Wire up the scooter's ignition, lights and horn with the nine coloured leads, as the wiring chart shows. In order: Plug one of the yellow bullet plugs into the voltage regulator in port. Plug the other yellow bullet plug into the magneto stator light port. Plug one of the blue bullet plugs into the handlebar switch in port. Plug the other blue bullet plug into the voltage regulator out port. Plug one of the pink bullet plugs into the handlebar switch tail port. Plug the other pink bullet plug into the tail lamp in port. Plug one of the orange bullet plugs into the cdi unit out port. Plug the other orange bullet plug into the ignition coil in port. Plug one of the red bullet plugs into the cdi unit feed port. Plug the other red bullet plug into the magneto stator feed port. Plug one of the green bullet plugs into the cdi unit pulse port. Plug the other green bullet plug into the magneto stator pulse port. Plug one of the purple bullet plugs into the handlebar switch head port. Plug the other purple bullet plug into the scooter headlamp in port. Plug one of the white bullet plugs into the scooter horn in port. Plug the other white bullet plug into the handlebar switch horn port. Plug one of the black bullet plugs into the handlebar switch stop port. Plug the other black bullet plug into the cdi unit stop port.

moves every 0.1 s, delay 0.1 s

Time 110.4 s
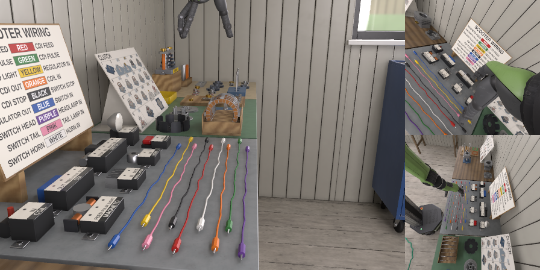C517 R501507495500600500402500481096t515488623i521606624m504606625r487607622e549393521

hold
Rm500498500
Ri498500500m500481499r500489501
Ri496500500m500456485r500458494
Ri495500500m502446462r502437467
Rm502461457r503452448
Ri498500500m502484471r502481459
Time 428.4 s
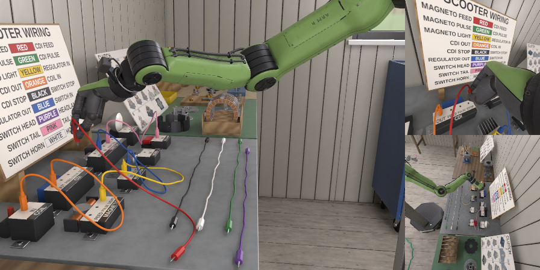C517 R431557442457589484436482575000t514536624i516557626m507545562r490543555e531527471

R488512483486505501500t503514495i502487495
R492518489491502501500t503513496i502489496
R496523495495500500500t503511497i501490497
R499522499498499500500t502507498i500494498r500500501
R500516500499498500500i501493498m500500501
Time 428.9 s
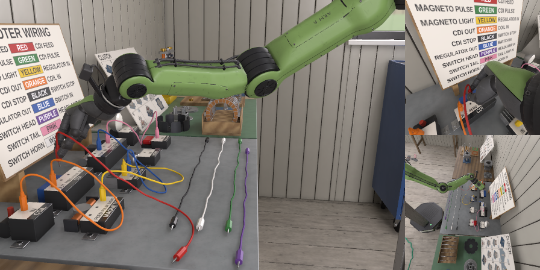C517 R426565434455584469442499581000t514536624i516558626m507545562r490543555e529528461

R501509500m500500502r500500502
hold
R500500500
hold
hold
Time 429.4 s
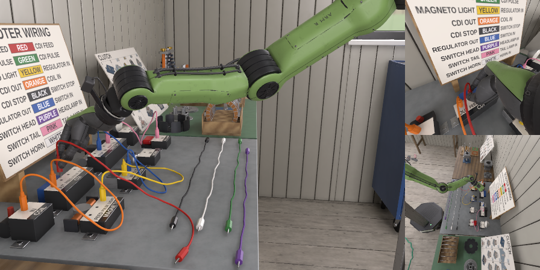C517 R426570434455583467440499580001t515536624i516558626m507545564r490543558e530529461

hold
hold
hold
hold
hold
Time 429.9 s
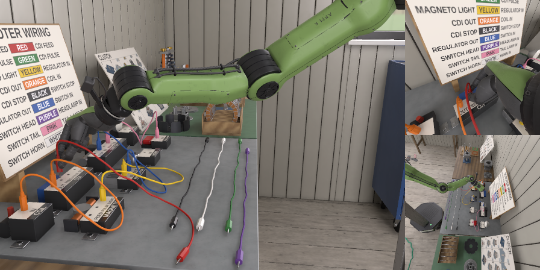C517 R426570434455583467440499580001t515536624i516558626m507545564r490543558e530529461

hold
hold
Rt500507498m500499501r500499500
hold
hold
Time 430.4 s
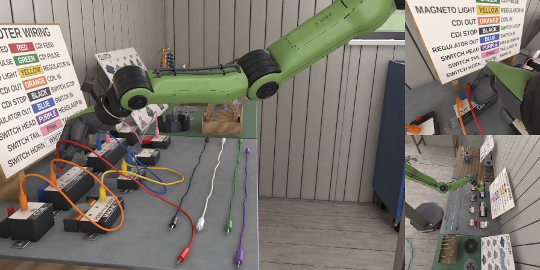C517 R426570434455583467440499580001t515536624i516558626m507545565r490543558e530529461

hold
hold
hold
hold
hold
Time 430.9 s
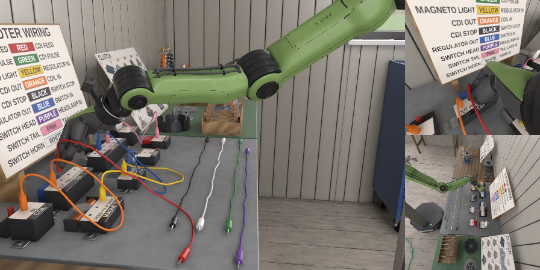C517 R426570434455583467440499580000t514536624i516558626m507544565r490542558e530529461

hold
hold
hold
hold
hold
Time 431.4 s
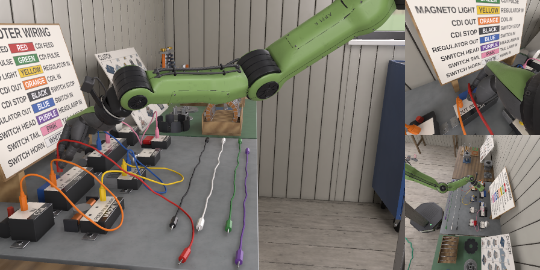C517 R426570434455583467440499580000t514536624i516558626m507544565r490542558e530529461

hold
hold
hold
hold
hold
